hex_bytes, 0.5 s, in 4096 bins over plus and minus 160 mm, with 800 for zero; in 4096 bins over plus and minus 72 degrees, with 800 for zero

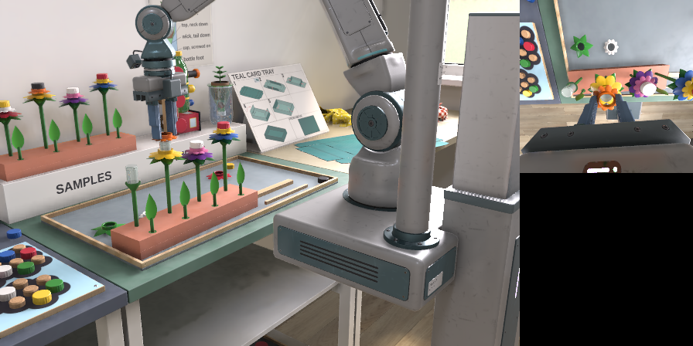R -208 252 1114, 1 100 0, 60 -1 80, 33. Base. Camera 1267, 0 30 95, 100 1 0

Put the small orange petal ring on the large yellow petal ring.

7FE801823800800800B8C800800800
